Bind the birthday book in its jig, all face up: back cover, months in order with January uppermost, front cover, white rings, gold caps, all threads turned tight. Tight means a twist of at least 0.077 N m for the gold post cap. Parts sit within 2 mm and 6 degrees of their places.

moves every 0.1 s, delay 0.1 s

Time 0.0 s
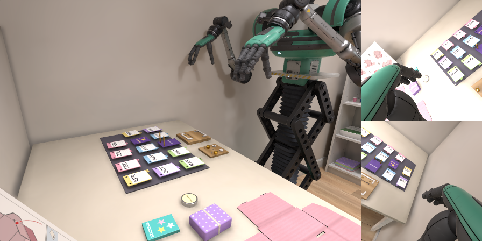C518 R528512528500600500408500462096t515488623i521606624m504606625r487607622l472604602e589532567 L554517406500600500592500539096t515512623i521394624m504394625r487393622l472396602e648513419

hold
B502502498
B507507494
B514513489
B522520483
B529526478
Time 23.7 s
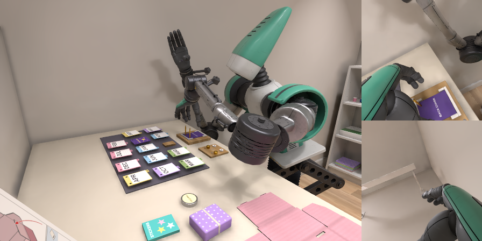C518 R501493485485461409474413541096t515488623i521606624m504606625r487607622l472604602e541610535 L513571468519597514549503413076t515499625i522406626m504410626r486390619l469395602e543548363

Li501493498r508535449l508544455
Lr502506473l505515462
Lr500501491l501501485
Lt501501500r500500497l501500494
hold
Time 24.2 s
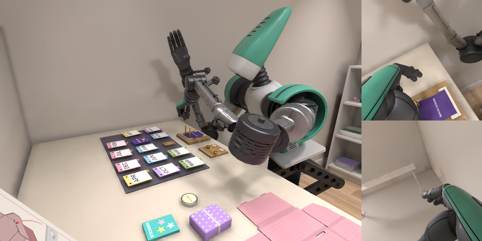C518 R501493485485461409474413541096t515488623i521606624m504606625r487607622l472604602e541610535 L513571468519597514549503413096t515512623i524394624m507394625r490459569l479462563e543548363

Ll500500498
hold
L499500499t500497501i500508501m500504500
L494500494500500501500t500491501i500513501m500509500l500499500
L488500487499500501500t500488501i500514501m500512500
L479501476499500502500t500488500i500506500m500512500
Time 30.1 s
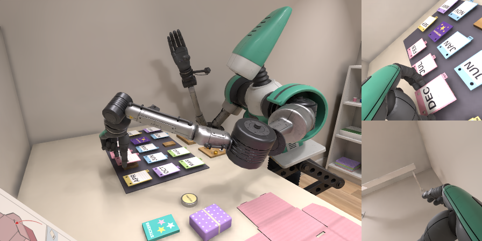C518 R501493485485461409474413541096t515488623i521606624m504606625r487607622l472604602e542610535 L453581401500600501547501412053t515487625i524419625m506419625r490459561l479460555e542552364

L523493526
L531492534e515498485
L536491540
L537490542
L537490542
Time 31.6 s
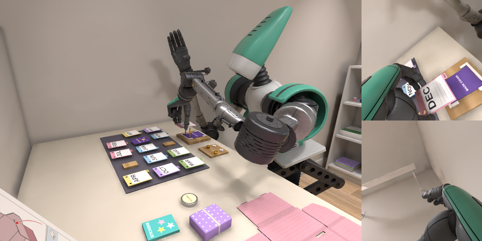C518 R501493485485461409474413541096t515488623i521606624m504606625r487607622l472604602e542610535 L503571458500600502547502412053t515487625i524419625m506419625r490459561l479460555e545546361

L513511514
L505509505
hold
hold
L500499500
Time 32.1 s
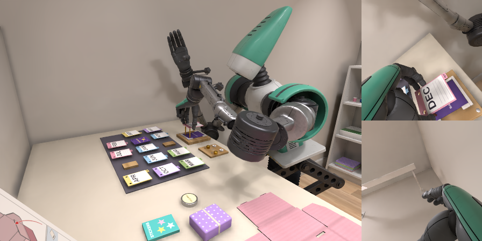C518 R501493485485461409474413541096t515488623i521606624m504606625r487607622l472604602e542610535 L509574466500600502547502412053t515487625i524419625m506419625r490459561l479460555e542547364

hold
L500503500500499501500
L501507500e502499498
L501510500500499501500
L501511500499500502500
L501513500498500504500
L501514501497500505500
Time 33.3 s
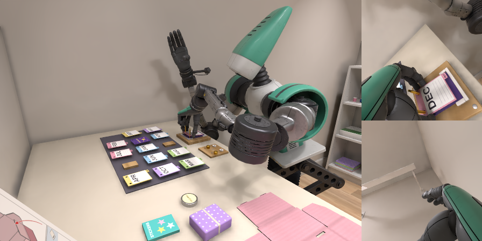C518 R501493485485461409474413541096t515488623i521606624m504606625r487607622l472604602e542610535 L510584466490599497548502412053t515487625i524419625m506419625r490459561l479460555e542548363

hold
Lt499497500i500502500
Lt500499500i500501500m500501500
Lt500501500i500499500m500499500
Li500498500m500498500
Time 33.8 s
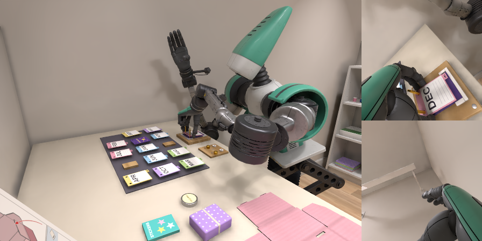C518 R501493485485461409474413541096t515488623i521606624m504606625r487607622l472604602e542610535 L510584466490599497548502412054t514488625i524419625m506419625r490459561l479460555e542548363

Lt500502500i500498500m500497500
Lt500503500i500497500m500497500
Lt500506500i500494500m500495500r500500501l500500501
Lt501506500i500493500m500494500r500500502l500501502
Lr500501503l500501503
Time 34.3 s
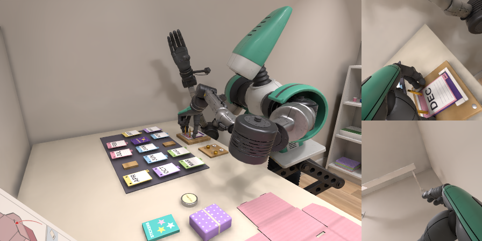C518 R501493485485461409474413541096t515488623i521606624m504606625r487607622l472604602e542610535 L510584466490599497548502412064t514493625i524413625m506414625r490459562l479460556e542548363

Li500498500r500501503
L500498500t500501500
L500493500r500500502l500500501
L500485500
L500475500
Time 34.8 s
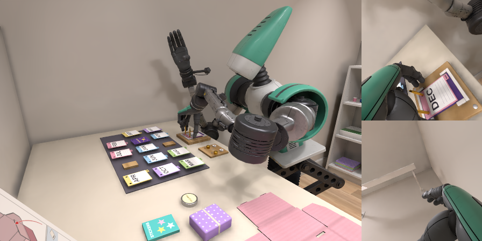C518 R501493485485461409474413541096t515488623i521606624m504606625r487607622l472604602e542610535 L510582466490599497548502412071t515496625i524410625m506410625r491460566l478461559e542548363

L497469500
L485477500501500499500e496489506
L472490501501500498500e494496507
L460501501502501497500e491504510
L453505501502501497500
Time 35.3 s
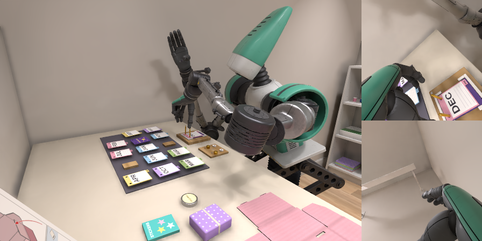C518 R501493485485461409474413541096t515488623i521606624m504606625r487607622l472604602e542610535 L502572466492600498548502412071t515496625i524410625m506410625r491460566l478461559e540543366

L450508500502501497500
L451508501502501497500
L454510501502500497500
L460513501502500498500
L474515500e494505510
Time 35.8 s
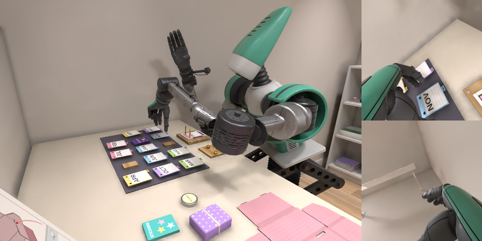C518 R501493485485461409474413541096t515488623i521606624m504606625r487607622l472604602e542610535 L477577466499600502547502412071t515496625i524410625m506410625r491460566l478461559e534548375

L489514500
L498508500
L500503500500500500500
hold
hold
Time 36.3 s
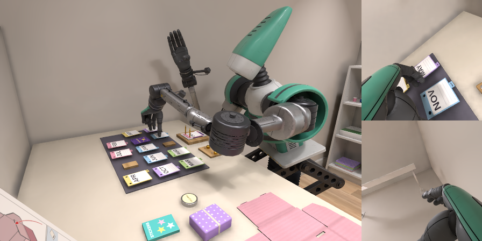C518 R501493485485461409474413541096t515488623i521606624m504606625r487607622l472604602e542610535 L472582466500600502546502411071t515496625i524410625m506410625r491460566l478461559e532550378

L501505501t500498500i500503500m500503500
L501511501499500501500i500501500m500501500
L501514501t500496500i500502500m500502500r499500498l501500499
L500512500t500501500i499500500r499500500l501500500
L500508500t500497500i500503500m500503500r500500499
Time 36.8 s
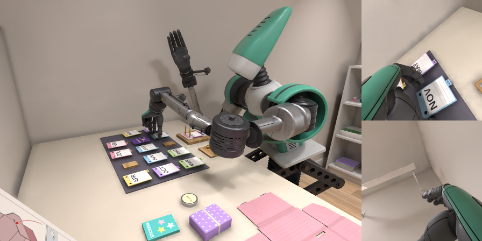C518 R501493485485461409474413541096t515488623i521606624m504606625r487607622l472604602e542610535 L473586467499600501546502411066t515493625i524412625m506412625r490460565l479461559e532552378

Lt500499500i500502500m500502500r500500501
Lt500497500r501500500
Lt500499500r500500501
Lt500498500i500503500m500503500
Lt500496500i500505500m500505500
Li500505500m500505500
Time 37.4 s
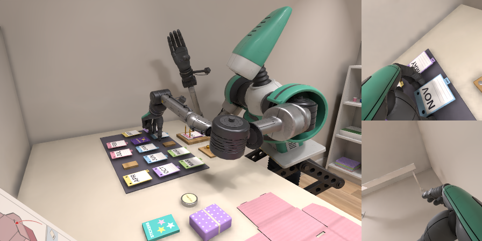C518 R501493485485461409474413541096t515488623i521606624m504606625r487607622l472604602e542610535 L472587467499600501546502411060t515491625i524416625m506416626r490460566l479461559e532553377

Lt500496500i500504500m500504500
Lt500498500i500501500m500502500
Lt500496500i500501500r500500498l500500498
L500498500t500495500i500502500m500502500r500500497
L500493500r500500497l500500497
L500488500i500503500m500503499r500500497
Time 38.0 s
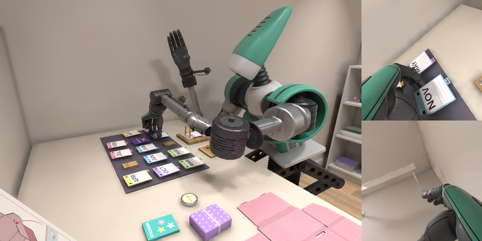C518 R501493485485461409474413541096t515488623i521606624m504606625r487607622l472604602e542610535 L472587467499600501546502411053t515488625i524419625m506420626r490460564l479461557e532553377

L501486500l500499498
L501486500r500499498
L500491500
L500496500
hold
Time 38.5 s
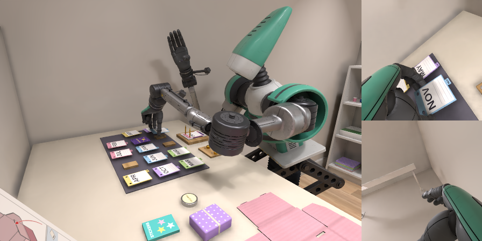C518 R501493485485461409474413541096t515488623i521606624m504606625r487607622l472604602e542610535 L472581467499600501546502411053t515488625i524420626m506420625r490459561l478460555e532550378

hold
L507495500
L516489500500500499500
L529481499501500498500e508490487
L540477499
L549480499501499498500
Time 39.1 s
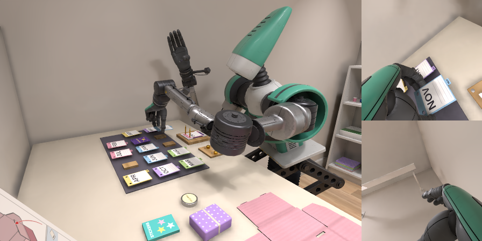C518 R501493485485461409474413541096t515488623i521606624m504606625r487607622l472604602e542610535 L479577467500600502546502411053t515488625i524420626m506420625r490459561l478460555e533548375

L553488499
L553495499
L549501499e514497482
L535507499e510499488
L520511500e506503493
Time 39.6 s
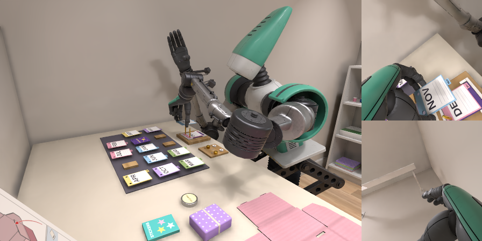C518 R501493485485461409474413541096t515488623i521606624m504606625r487607622l472604602e542610535 L504572466501600503547503412053t515488625i524420626m506420625r490459561l478460555e541546366

L508509500e502504498
L502504500500501499500e501501499
hold
L500499500
hold
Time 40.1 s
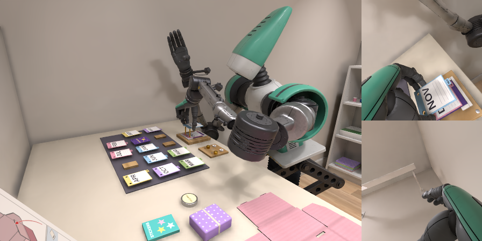C518 R501493485485461409474413541096t515488623i521606624m504606625r487607622l472604602e542610535 L509575466502600503547502412053t515488625i524420626m506420625r490459561l478460555e542546364

hold
L500500500501499500500
L500503499
L500507499
L500510500500500501500
L501510501499500502500
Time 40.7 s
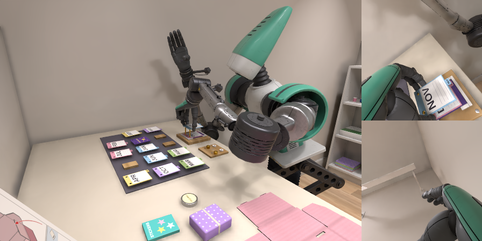C518 R501493485485461409474413541096t515488623i521606624m504606625r487607622l472604602e542610535 L509577466502600504547503412053t515488625i524420626m506420625r490459561l478460555e543547363

L501511501498500503500
L501512501497500505500
L501511500497500505500
L501508500498500504500
L501504500499500503500
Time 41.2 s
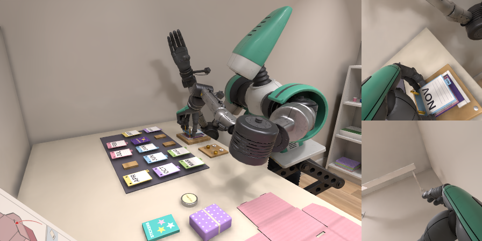C518 R501493485485461409474413541096t515488623i521606624m504606625r487607622l472604602e542610535 L509582466496600500547502412053t515488625i524420626m506420625r490459561l478460555e543549363

hold
hold
Lt501497500i500502500m500501500
Lt500499500i500501500
L500500500t500501500i500499500m500499500
Lt500501500i500498500
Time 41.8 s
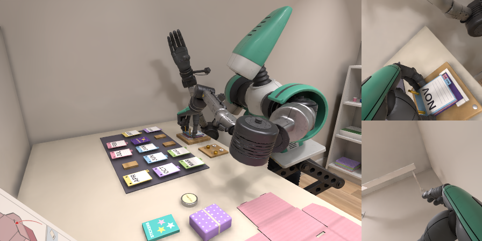C518 R501493485485461409474413541096t515488623i521606624m504606625r487607622l472604602e542610535 L509584466493600500547503412054t516489625i524420626m506420625r490459561l478460555e543549363

Lt500502500i500498500m500498500
Lt500503500i500497500m500497500
Lt500506500i500494500m500493500r500500501l500500501
Lt500506500i500493500m500492500r500500502l500501502
Ll501501503
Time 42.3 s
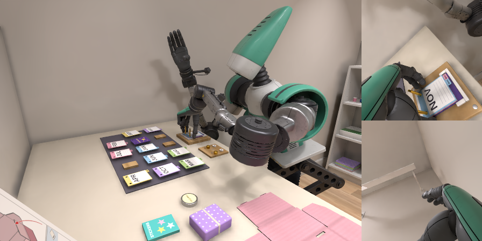C518 R501493485485461409474413541096t515488623i521606624m504606625r487607622l472604602e542610535 L509584466493600500547503412065t515494625i524414626m506414625r490459561l478460556e543549363

Lm500498500r500500502
L500498500r500500502l500500502
L500492500r500500502
L500483500l500500501
L500473498r500501501
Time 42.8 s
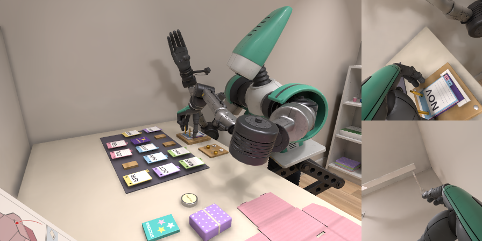C518 R501493485485461409474413541096t515488623i521606624m504606625r487607622l472604602e542610535 L509582466493600500547503412071t515497625i524411626m506410625r490459565l478461559e543549363

L499468494r500501501
L494478480500500499500e511491489
L488492466
L485501455500499499500
L484503451501499499500
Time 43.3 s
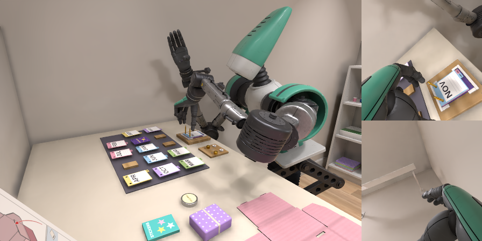C518 R501493485485461409474413541096t515488623i521606624m504606625r487607622l472604602e542610535 L506572456494600500547503412071t515497625i524411626m506410625r490460566l479461559e547545359

L483503450501499498500
L483503450
L483504450500499499500e527502485
L483504450500499499500
L483503450500499499500
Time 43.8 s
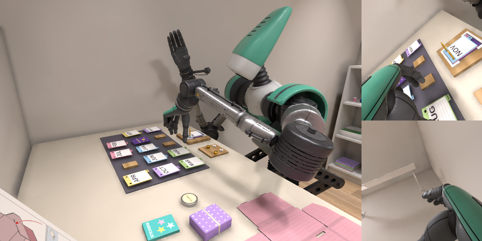C518 R501493485485461409474413541096t515488623i521606624m504606625r487607622l472604602e542610535 L497574430496600501549503413071t515497625i524411626m506410625r490460566l479461559e562549348

L483504450500499499500
L483504450500499499500
L483504450500499499500
L484506452500499499500
L486509457500499499500
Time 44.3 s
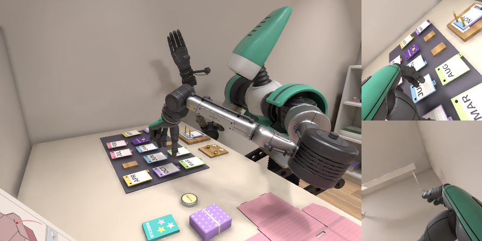C518 R501493485485461409474413541096t515488623i521606624m504606625r487607622l472604602e542610535 L489576404498600502550503414071t515497625i524411626m506410625r490460566l479461559e571551345

L491512472
L496514488e503500499
L499510498
hold
L500500500
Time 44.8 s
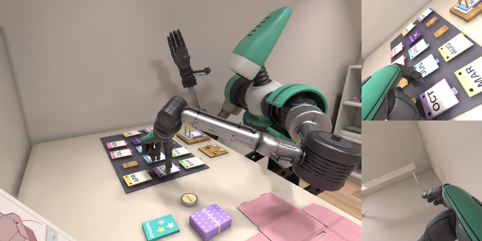C518 R501493485485461409474413541096t515488623i521606624m504606625r487607622l472604602e542610535 L485582394499600502551502414071t515497625i524411626m506410625r490460566l479461559e573552344

L500500500
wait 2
L500505500499499500500t500497500i500504500m500504500
L500510500
L500514500500499499500
L500512500t499500500i499500500
L500507500t500497500i500501500m500502500r500499498l500500499
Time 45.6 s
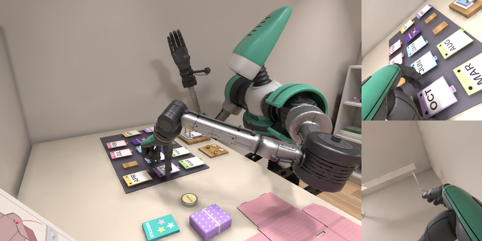C518 R501493485485461409474413541096t515488623i521606624m504606625r487607622l472604602e542610535 L485585394499600501552502415065t516494625i524414626m506414625r490460566l479461559e573552344

Lt500501500i500499500m500501500r499500500l500500501
Lt500497500i500502500m500502500r500500499l500500499
Lt500500499i500500499m500499500r500500501l500500501
Lt500498500i500501500m500502500l501500500
L500500500i500502500m500502500
Lt500495500i500506500m500505500
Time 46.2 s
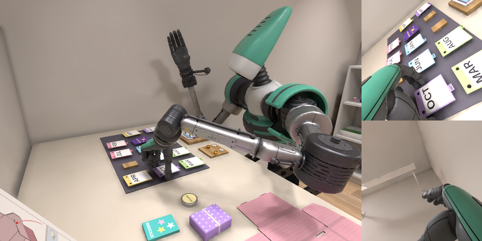C518 R501493485485461409474413541096t515488623i521606624m504606625r487607622l472604602e542610535 L485587394499600502552502415061t515492625i524415625m506416625r490460566l479461559e573553344

Li500505500
Lt500496500
Lt500499500
L500498500t500497500i500502500m500502500r500500498l500500498
L500494500t500496500r500500497
L501488500i500503500r500500497l500500497
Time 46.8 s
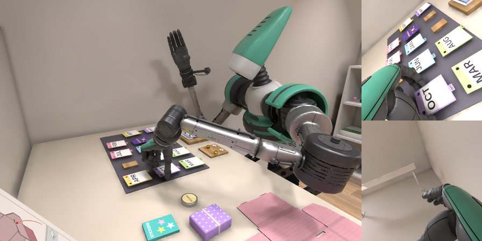C518 R501493485485461409474413541096t515488623i521606624m504606625r487607622l472604602e542610535 L485587394499600501552502415054t515489625i524420625m506420625r490460565l479461559e573553344

L501485500t500495500m500502500r500500497
L500486500r500499498l500499498
L500491500
hold
hold
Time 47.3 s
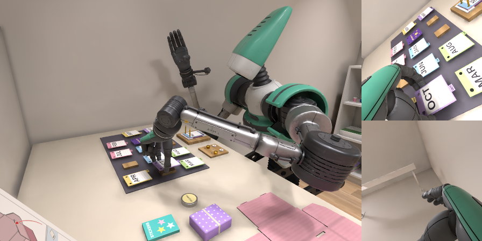C518 R501493485485461409474413541096t515488623i521606624m504606625r487607622l472604602e542610535 L485581394499600502552502415053t515488625i524420625m506420626r490459561l479460555e572552344

hold
L502498507
L505496515
L510494528
L514492538500501500500
L516491545e492495503
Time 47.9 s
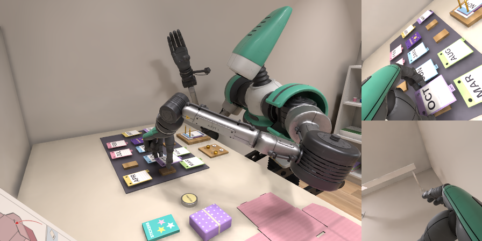C518 R501493485485461409474413541096t515488623i521606624m504606625r487607622l472604602e542610535 L487580400499600502552502415053t515488625i524420625m506420626r490459561l479460555e572552344

L516490547500502500500e489494504
L516490548
L517491548501501500500
L517490548501501500500
L516490547501502500500
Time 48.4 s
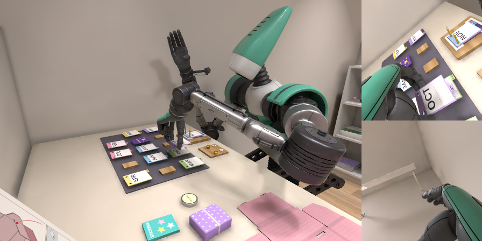C518 R501493485485461409474413541096t515488623i521606624m504606625r487607622l472604602e542610535 L495575424499600501550502414053t515488625i524420626m506420626r490459561l479460555e565550347

L516491547e476493513
L516492548e475491515
L517495548e474492518
L517498548e473494520
L516501545e474494522
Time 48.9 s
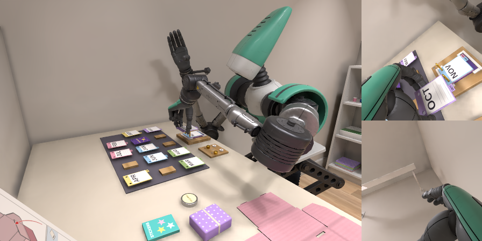C518 R501493485485461409474413541096t515488623i521606624m504606625r487607622l472604602e542610535 L503571449499600502549502413053t515488625i524420626m506420626r490459561l479460555e552546354

L514503541e476495522
L509506528
L505510515
L502508505
hold
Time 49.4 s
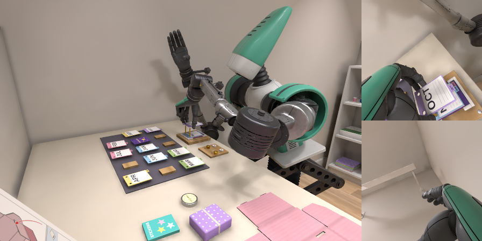C518 R501493485485461409474413541096t515488623i521606624m504606625r487607622l472604602e542610535 L509574466499600502549502413053t515488625i524420626m506420626r490459561l479459555e542545364

hold
Lt501495500m500503499
hold
L500500498500501500500
hold
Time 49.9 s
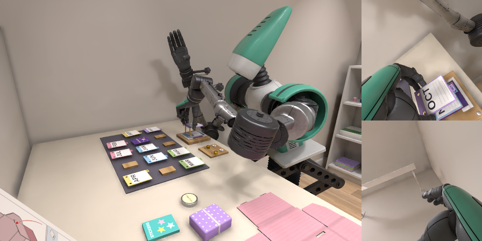C518 R501493485485461409474413541096t515488623i521606624m504606625r487607622l472604602e542610535 L510575466499600503549503413053t516488625i524420626m506421625r490459561l479460555e542545364

L500504498
L500508499
L501513500500500501500
L501515501500500502500
L501516501499500503500
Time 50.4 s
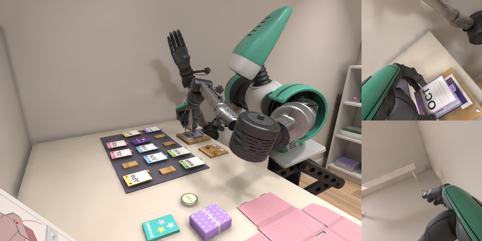C518 R501493485485461409474413541096t515488623i521606624m504606625r487607622l472604602e542610535 L509578466499600503548503412053t516488625i524420626m506421625r490459561l479460555e543547363

L501514500498500503500
L501509500
hold
L500500500500500501500
hold
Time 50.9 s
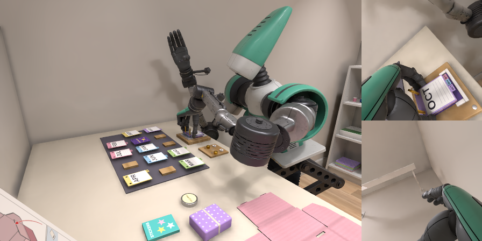C518 R501493485485461409474413541096t515488623i521606624m504606625r487607622l472604602e542610535 L510584466495600501548503412053t516488625i524420626m506420625r490459561l479460555e543549363

hold
Lt500497500m500502500
Lt500499500i500501500m500501500
Lt500501500i500499500m500499500
Lt500501500i500498500
Lt500502500i500498500m500498500
Lt500503500i500497500m500497500
Lt500506500i500493500m500493500r500500501l500500501
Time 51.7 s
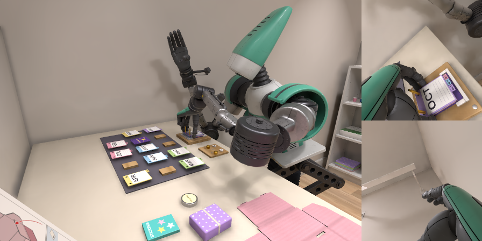C518 R501493485485461409474413541096t515488623i521606624m504606625r487607622l472604602e542610535 L509584466495600501548503412057t516490625i524418626m506419625r490459561l479460555e543549363

Li500492500m500492500r500500502l500501502
Li500495500r500501503l500501503
Lr500501503
L500498500l500500502
L500491500t499501500r500500502
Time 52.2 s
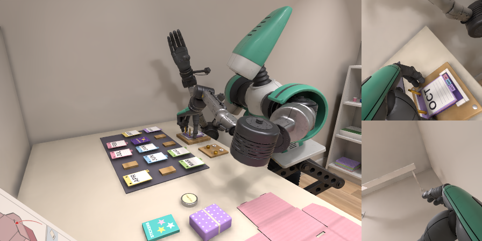C518 R501493485485461409474413541096t515488623i521606624m504606625r487607622l472604602e542610535 L509584466495600501548503412070t516496625i524411626m507410625r490460565l478461558e543549363

L500482500
L497472501e497485503
L491468501
L475479503500499499500
L460494504500498499500
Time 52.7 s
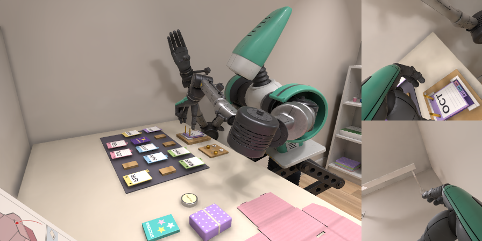C518 R501493485485461409474413541096t515488623i521606624m504606625r487607622l472604602e542610535 L507572466494600501548503412071t515497625i524411626m507410625r490460566l478460559e542544364

L450503505500497499500
L446504505501497499500e485502520
L444504505e484501523
L443504505500497500500e484501526
L443505505500497500500e483502530
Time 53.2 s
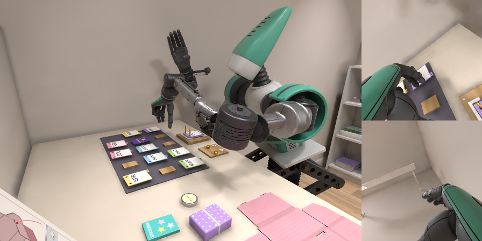C518 R501493485485461409474413541096t515488623i521606624m504606625r487607622l472604602e542610535 L480573469497600501551502414071t515497625i524411626m507410625r490460566l478460559e534545374

L444505506500497500500e484502533
L444506506501497500500e485502537
L444505505501497501500
L445505505500497501500
L450509505500497501500
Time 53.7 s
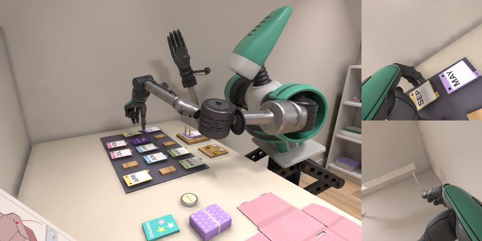C518 R501493485485461409474413541096t515488623i521606624m504606625r487607622l472604602e542610535 L451576471499600502556502417071t515497625i524411626m507410625r490460566l478460559e526545393

L466514503
L484517501500499501500
L495511500500499501500
L499504500
hold
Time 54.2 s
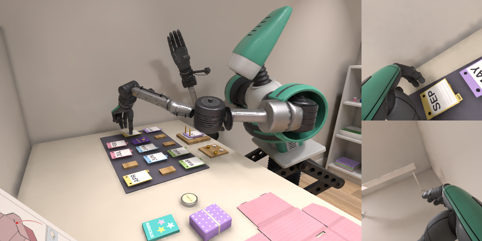C518 R501493485485461409474413541096t515488623i521606624m504606625r487607622l472604602e542610535 L439582473499600502558502418071t515497625i524411626m507410625r490460566l478460559e523547409

hold
L500505500i500502500m500503500
L500510500499501501500t500498500i500504500m500504500
L500513500
L501512500t500498500
